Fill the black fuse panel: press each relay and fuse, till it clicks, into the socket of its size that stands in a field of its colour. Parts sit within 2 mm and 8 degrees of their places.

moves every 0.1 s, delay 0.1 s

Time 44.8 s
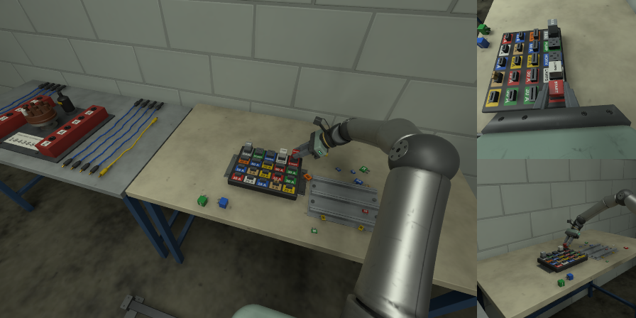C545 R558655412432570521530500595027e584571321

hold
R500509500
R500515500
R500519500
R500522500
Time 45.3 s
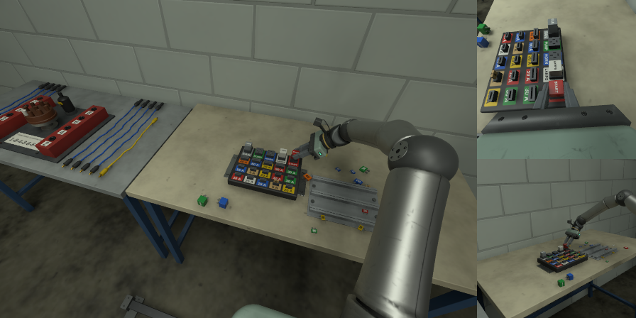C545 R558656412432570522530500595027e584572321

R500522500
R500520500
R499508500
R499500500
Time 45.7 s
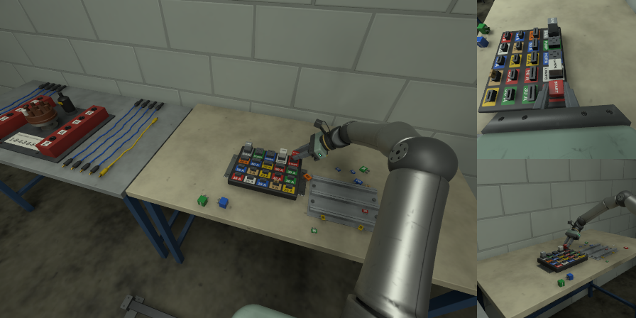C545 R558657412431569522530500595027e585573322

R499498500
hold
hold
R500498500500500500510
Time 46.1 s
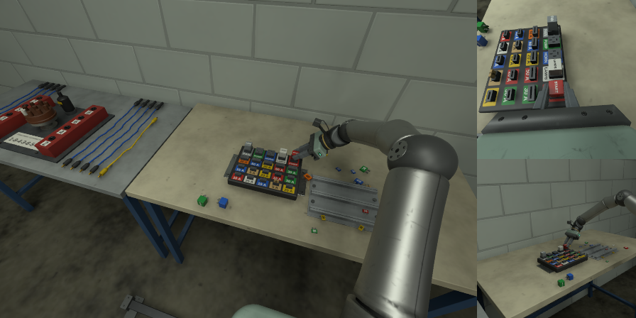C545 R558657411433571521530500595027e584572321

R500499500
hold
hold
hold
hold
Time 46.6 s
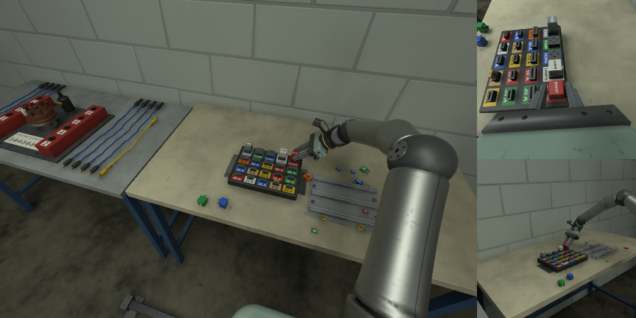C545 R558657411433571521530500595037e584572321

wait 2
R500493500
R499483500500500499500
R496472498500498498500
R490465494499495496503
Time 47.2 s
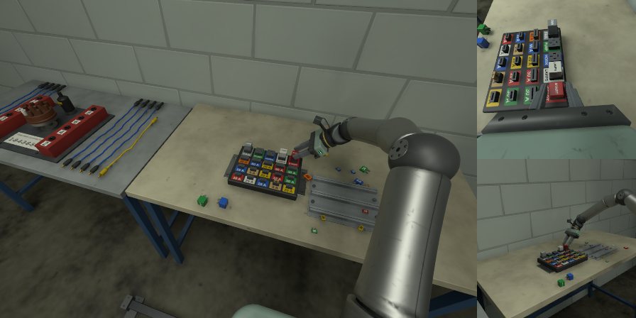C545 R557652411433571521530500596037e582567319

R476465487497489489500
R461470479496482482500
R452480475498478478500
R450489473499476476500
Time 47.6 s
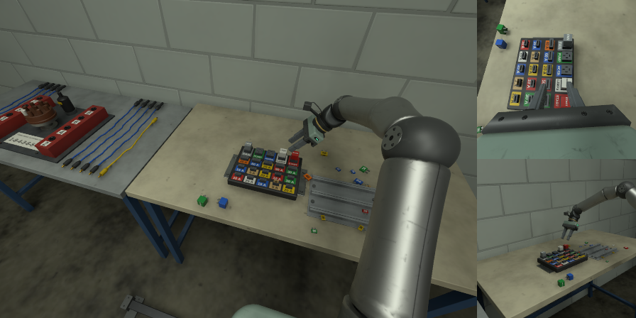C545 R547639406443582508514500599040e571558317

R448496472501476475500e451476490
R447500472504476475500e452478487
R447503472506475476500
R446505473508475477500
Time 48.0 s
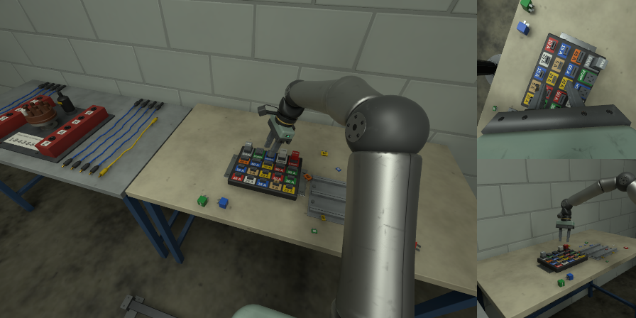C545 R522636393481598495472499596040e544545311

R447508473510476478500
R447510473512477479500
R447512473514477480500
R447515473515477482500
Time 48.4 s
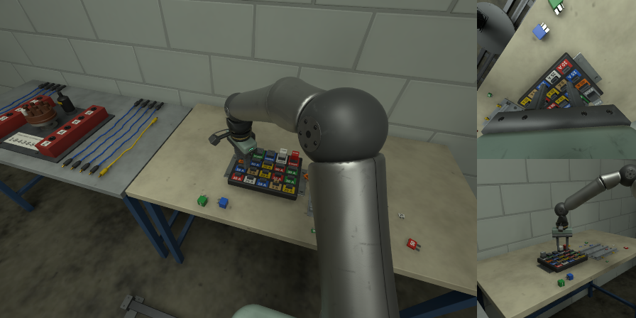C545 R501639382510599508443500582040e528540304

R449519473517477484500
R451523474517478486500
R457526477515481489500
R466529482513485492500
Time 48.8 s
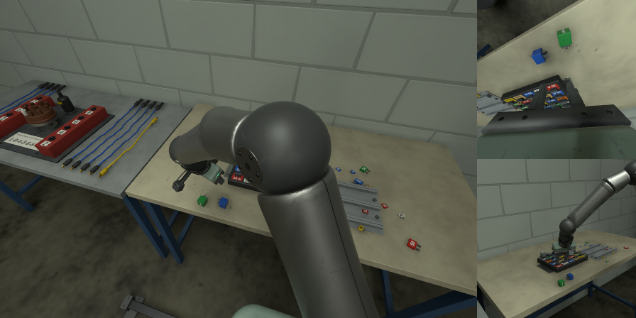C545 R478647371527589538418500558040e508539294

R479528489509490496500e472513495
R489523494504495498500
R497513498
hold
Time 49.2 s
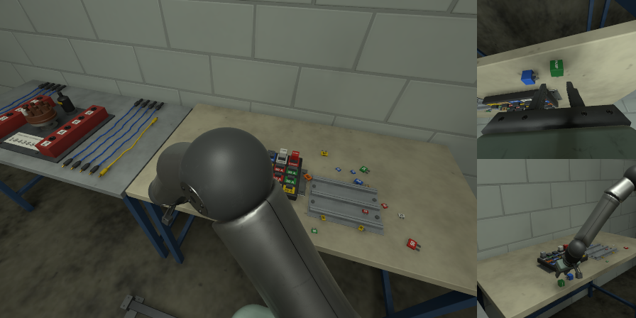C545 R468659365526580554410500544040e495545291

R500500500
hold
R500500500501500500500
R499502500508501497500
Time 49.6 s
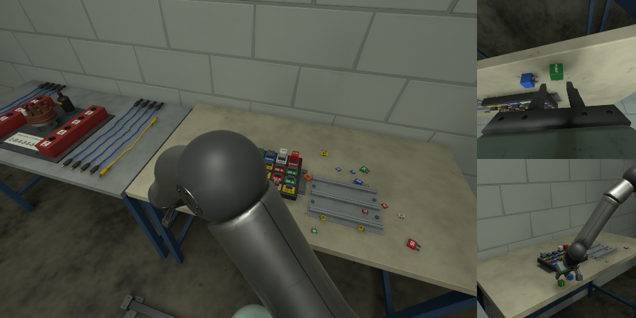C545 R468660365526580554410500544040e495545291

R497505499513502494500
R496513498509501495500
R500519500
R501519501501500500500
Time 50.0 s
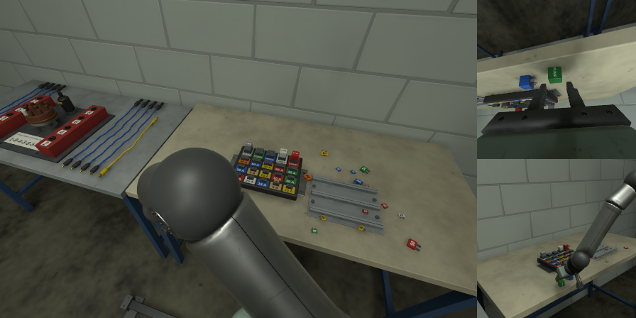C545 R467663365532571563411500545040e487550288

R499514500
R500508500
R501504500
hold
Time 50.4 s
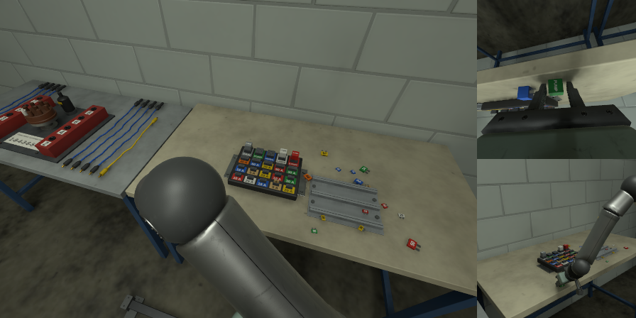C545 R467670365532570564411500545040e483554289

hold
R500500500500500500460
hold
hold
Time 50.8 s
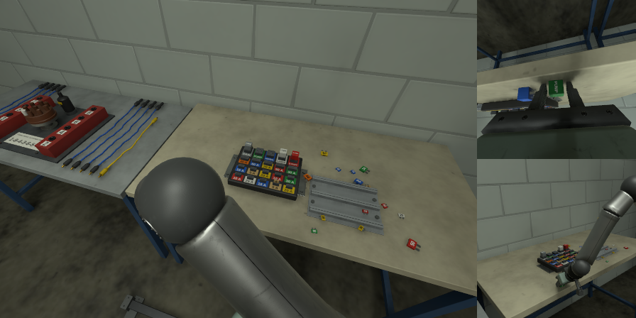C545 R467670365532570564411500545027e483554289

hold
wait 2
R500492500
R501482501499501500500
R505471505497504502500
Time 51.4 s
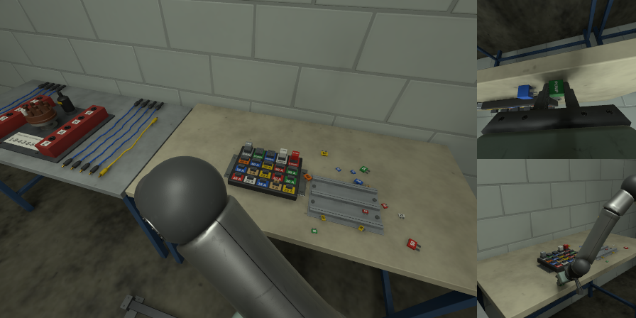C545 R467667365532571563411500545027e484553289

R510464511493507504500
R521464523486515509500
R532469534480522514500
R537478540478525519500
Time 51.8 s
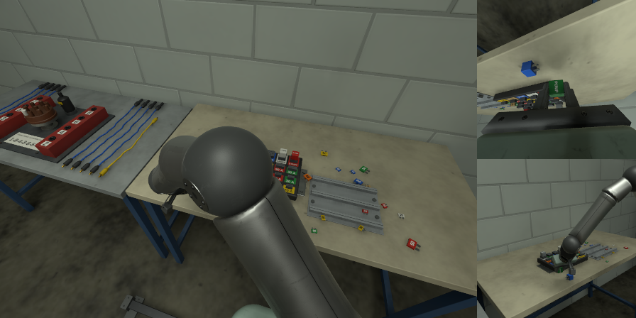C545 R476651374533585541423499564027e502544296

R538486539479526522500
R538491540481527524500
R538494540483527526500
R538497539486527528500
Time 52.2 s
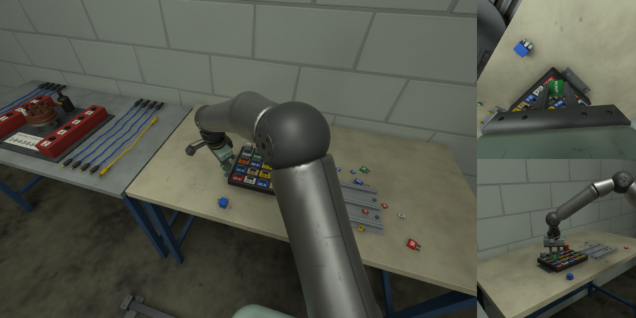C545 R491646389512599508450499587027e518548310

R538499540489527529500
R537501540493527530500e558527526
R536503538496527530500
R535504537499527530500
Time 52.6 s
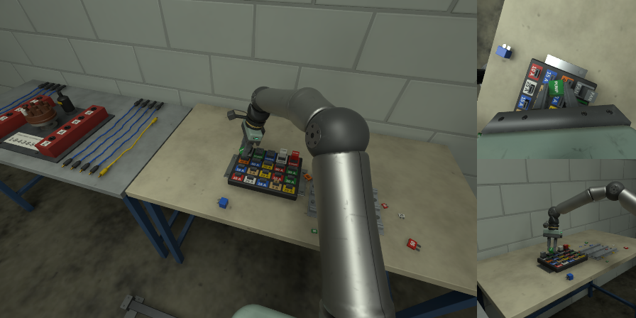C545 R507646406468595497489500599027e541559323

R531507536501525528500
R526511530503521523500
R520514523503516518500
R511515513502510511500
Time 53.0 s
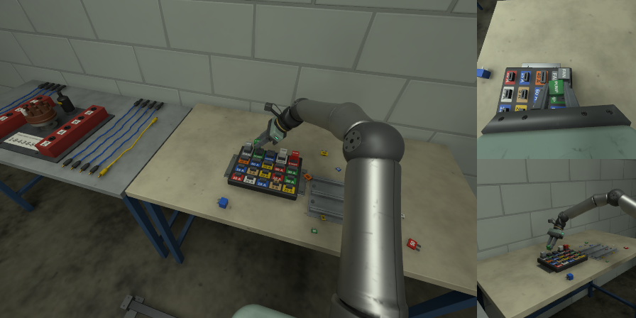C545 R521649422435574518526500597027e567572328

R504515505501505504500
R500509500
hold
R500501500500500500500
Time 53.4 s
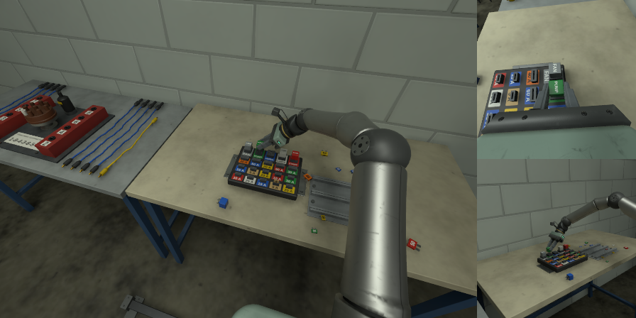C545 R522653423433571521530500595027e569574328

hold
hold
R499501499
R499502499
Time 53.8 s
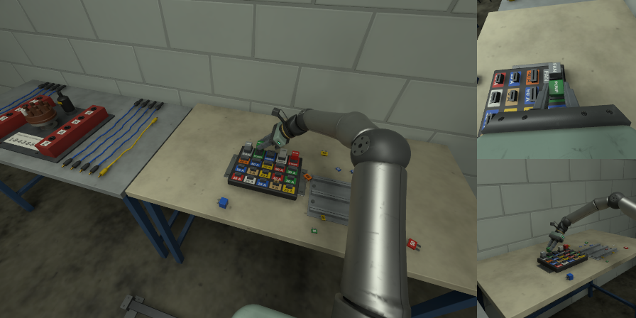C545 R522653423433571521530500595027e569574328

R499502500
R500502500
R500503500
R500504500
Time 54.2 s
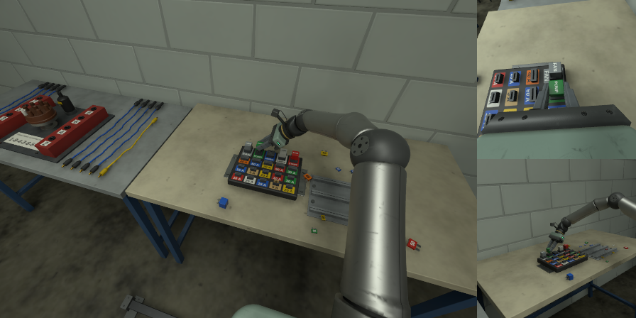C545 R522654423433571521530500595027e569574329

R500504500
R500504500
hold
hold
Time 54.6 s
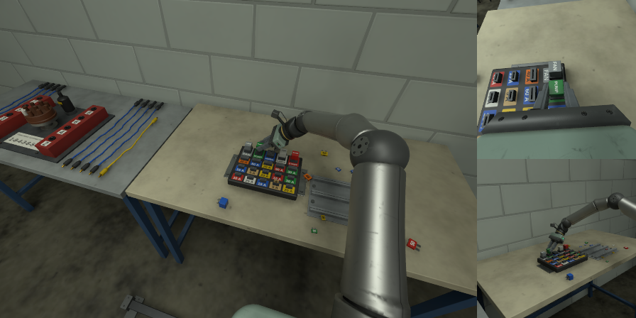C545 R522655423433571522530500595027e569575329

hold
R500509500500499500500
R500515500
R500519500
R499522500
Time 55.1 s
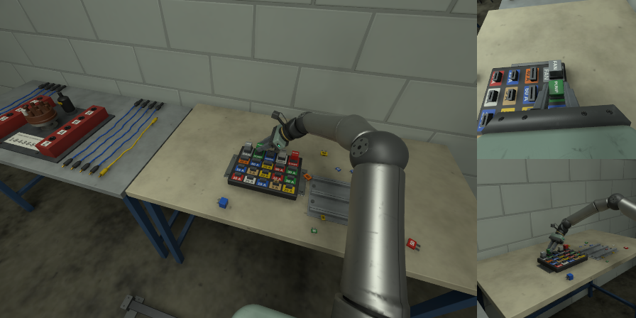C545 R522656423432570521529500596027e570576330

R499522500
R499517500
R499508500
R499500500
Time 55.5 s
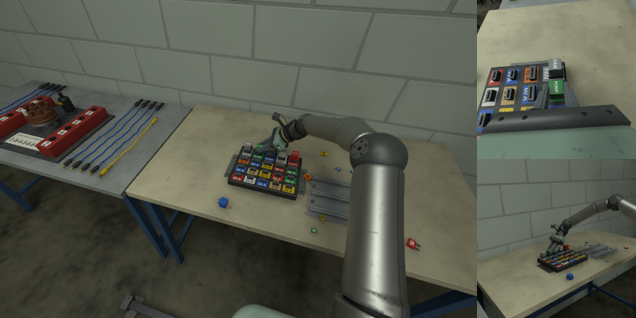C545 R522657424431569522529499596027e570577330

R499498500
hold
hold
R500499500500500500510
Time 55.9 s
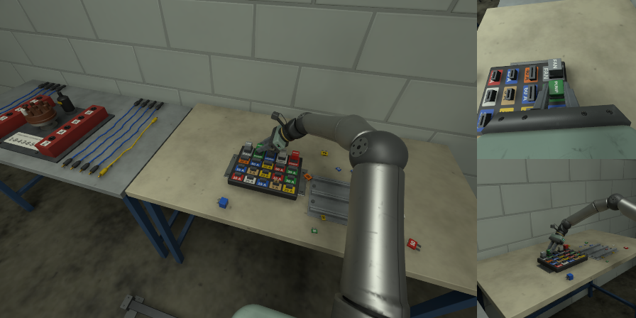C545 R522657423433571521530500596027e569576329

hold
R500500500
hold
hold
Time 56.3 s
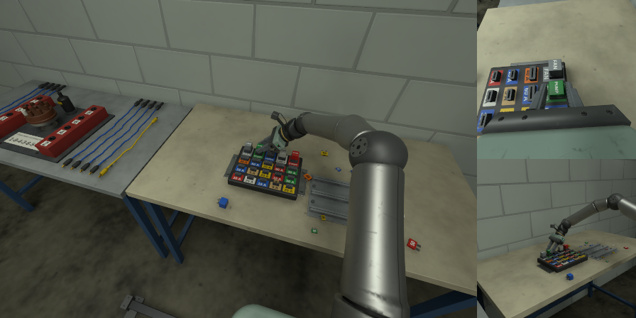C545 R522657423433571521530500596037e569576329

hold
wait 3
R500492500
R503483499499500499500
R514477497498497494500
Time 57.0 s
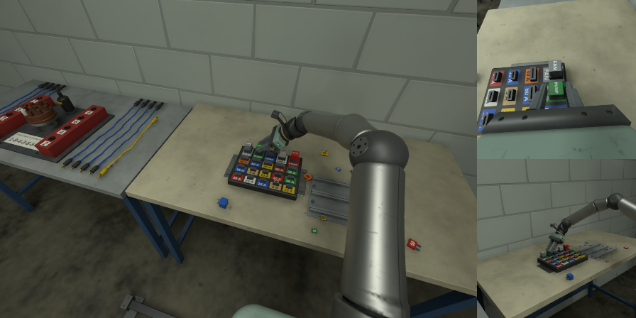C545 R522654423433571521530500596037e569575329

R527475495497493488494
R543480492496489480500
R557489489495486474500
R563496488496484471500
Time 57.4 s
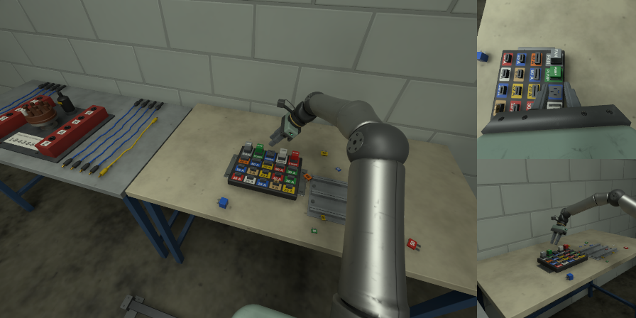C545 R537645420449585510517499598031e565570327

R564500488498484469500
R563504488500484469500
R562506488501484469500e493487494
R563509488503484470500
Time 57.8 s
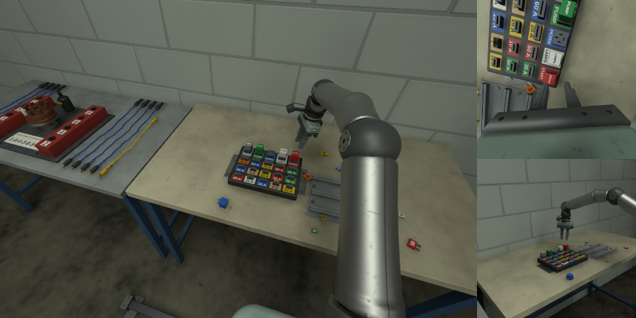C545 R565646414491600500493499600031e560567327

R562511489505484470500
R560515489507484471500
R557519488508485472500
R552523489508486475500
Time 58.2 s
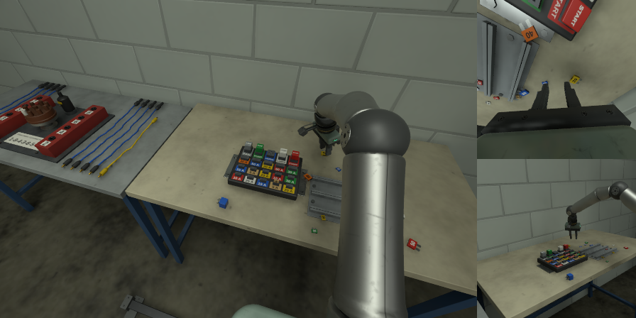C545 R594652409538592513467500594031e555557322

R541525491508488480500
R527525494506492487500
R514523496503496493500
R505515498501498497500
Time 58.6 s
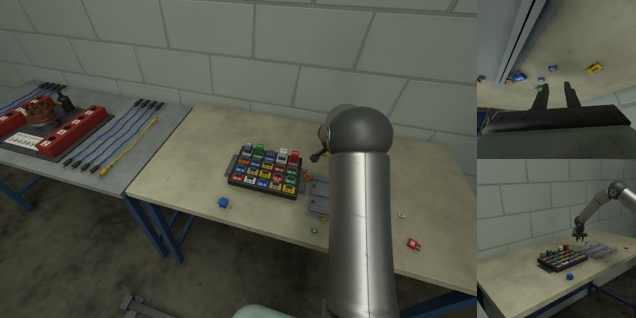C545 R607661406553581526456500590031e550558323

R501505499
R500501499
hold
hold
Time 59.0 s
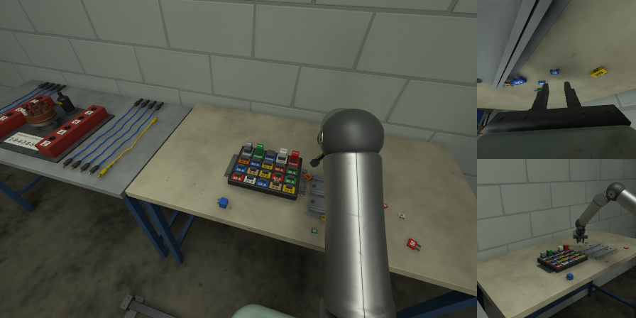C545 R608663406554580527455500589031e548560324

hold
hold
R501501500
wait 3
R499509499504499493500
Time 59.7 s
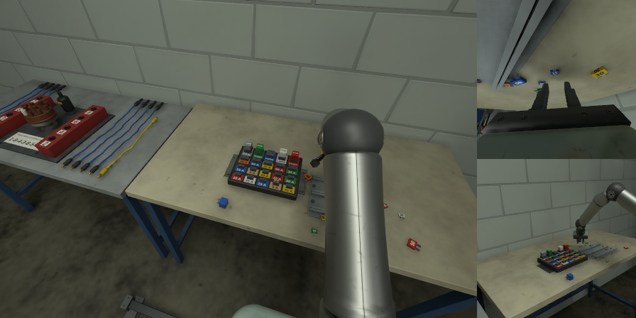C545 R608663406554580527455500589031e548560324

R498516498507498488500
R496514500505498491500
R500510499
R501507499
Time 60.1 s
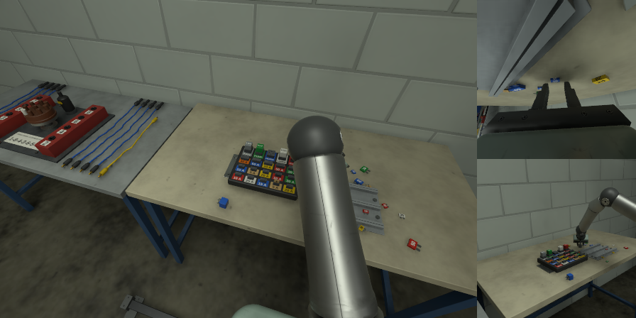C545 R607668405562571533453500588031e534567328

R499504500
hold
R500501500
R500501500500500500469
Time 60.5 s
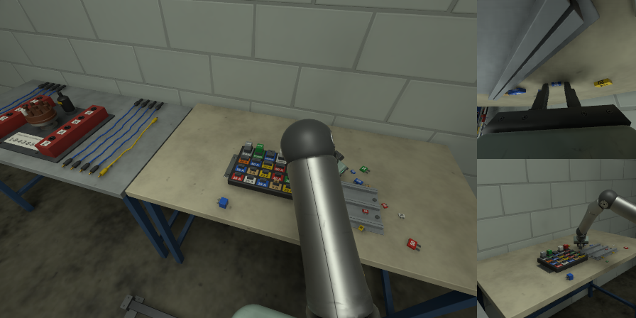C545 R607670405562571533453500588031e533569329

hold
hold
hold
hold
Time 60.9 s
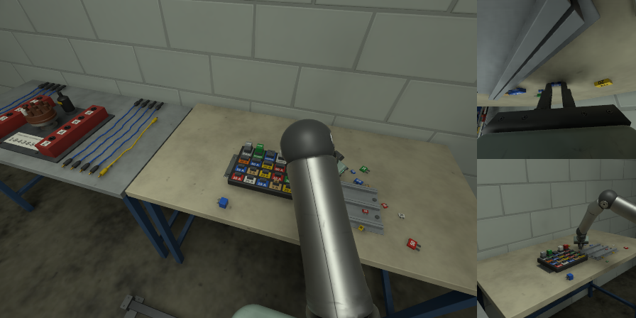C545 R607670405562571533453500588018e532569329

hold
R499493501
R498483501500501500500
R493473499499505503500
R485468499497511507500e526472485
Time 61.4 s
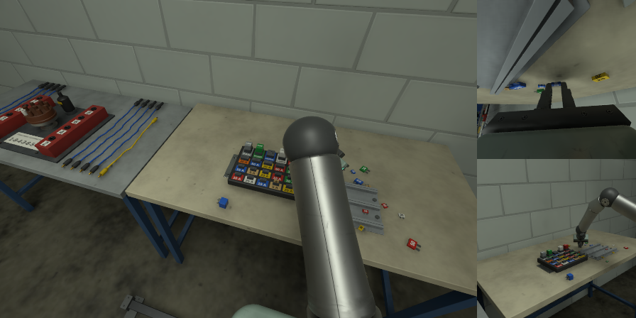C545 R606664405562572531456500590018e535563326

R472468498495521513500
R459474497495529519500
R450483496496532522500
R448488495498534523500
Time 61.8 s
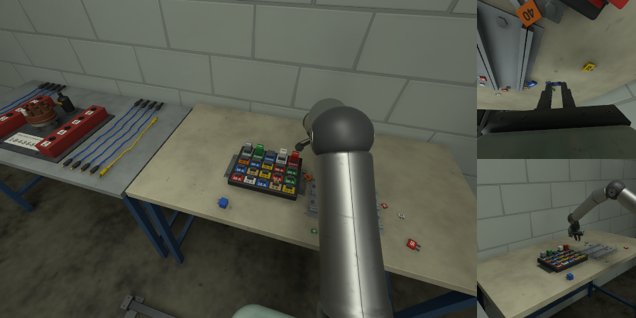C545 R592653404552585508488498599018e543558323

R448492495501535524500
R447495495505535524500
R446496495508535523500
R444497496511536522500
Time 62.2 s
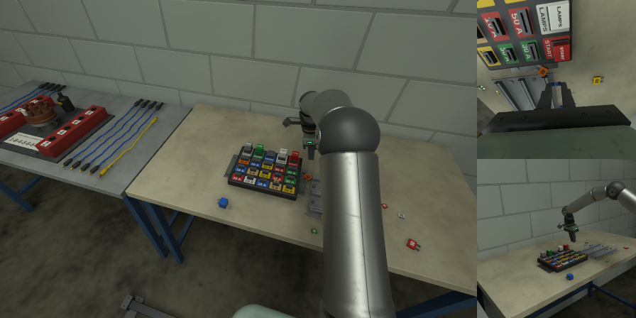C545 R569649402518598494539499592018e545559323

R443499496514537520500
R443500496517536518500
R443500496519535515500
R445501496520535513500
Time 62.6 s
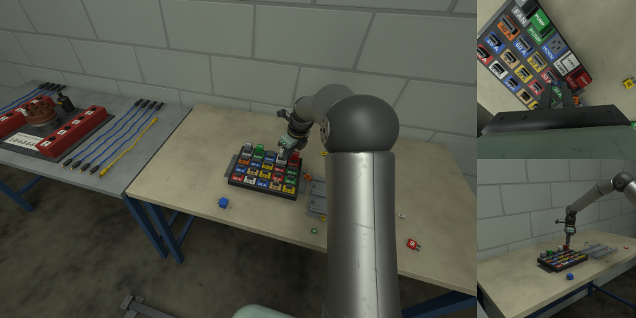C545 R544649401491598515582499557018e543548315

R445503497521535509500
R449503498521533506500
R459503499518526503500
R470503500514520501500
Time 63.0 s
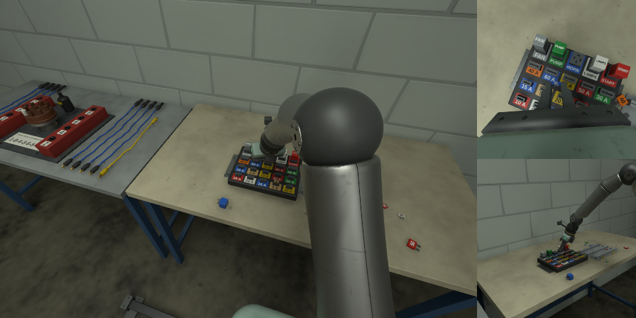C545 R521650399495587549599500510018e528540303

R475504501511517500500
R475505500510516499500
R474508500511517497500
R474510500511516497500
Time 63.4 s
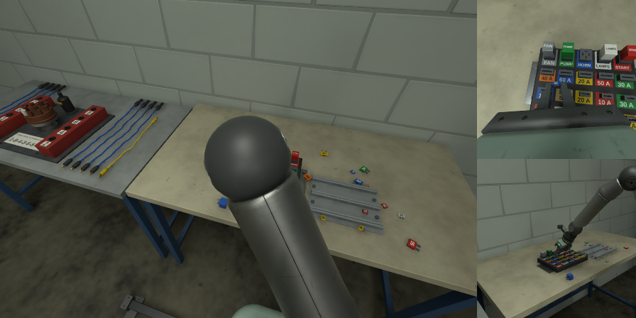C545 R510652399510578562599501483018e502545296

R480509501508510498500
R491510500504505499500
R498507500
R499503500
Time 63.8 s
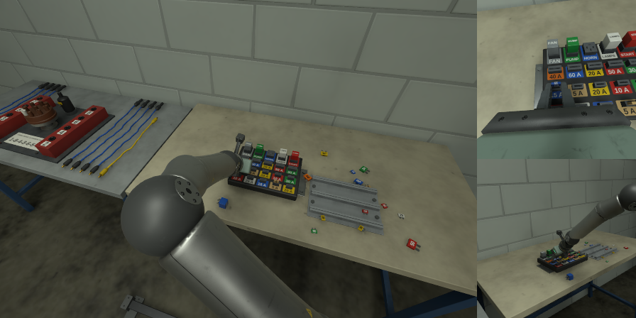C545 R503656400521571567595500470018e476561288

hold
R499501500
hold
R499502500500500499500
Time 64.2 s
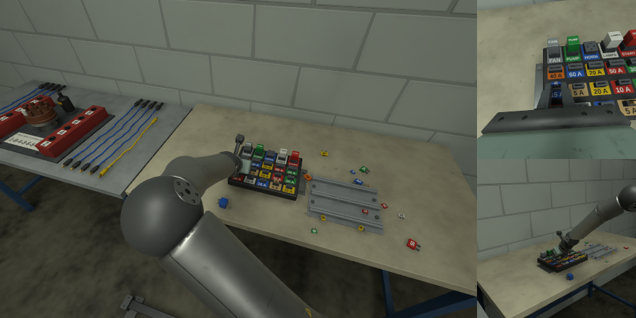C545 R503656400521571567595500470018e475562288

R498503500e494507498
R498504500e496506499
R500503500e498503501
R501503500e499502501
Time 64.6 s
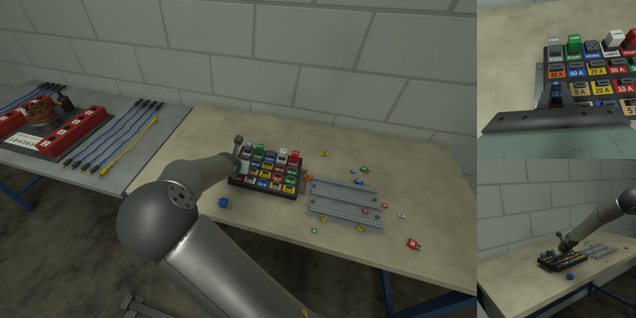C545 R502657400522571567595499470018e474564288

R501504500e499502501
R500509500e500503504
R500515500e502503508
R500515500e503503508
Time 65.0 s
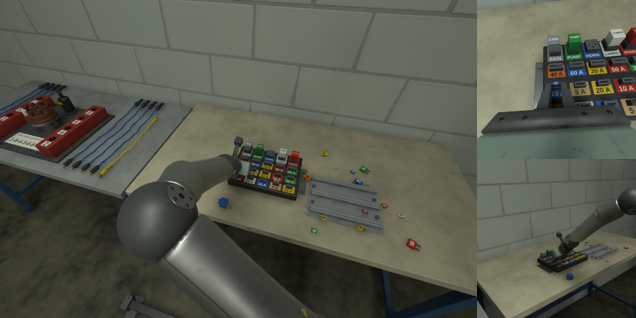C545 R502659400522569569595500470018e473565289

Re500505504
R499504500e493508497
R499498500e490509494
R499497500e493506495
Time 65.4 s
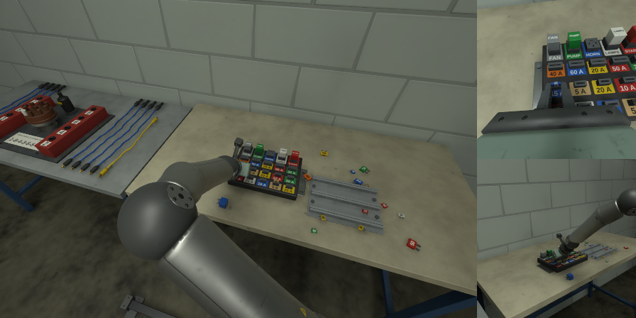C545 R503659400522570568595500470018e472566288

Re498501498
hold
hold
R499499500501500500510e499500499
R499500500501500500509e498501499
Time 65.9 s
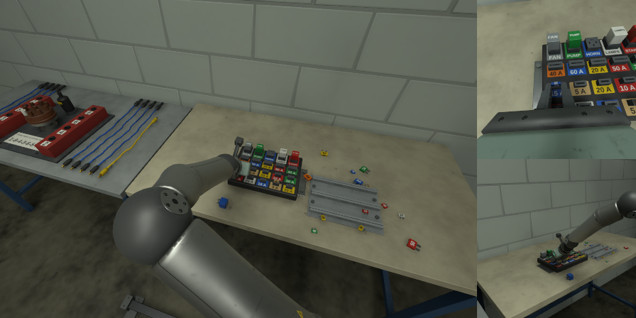C545 R503659400522571567595500470018e471567287

Re499501499
hold
hold
hold
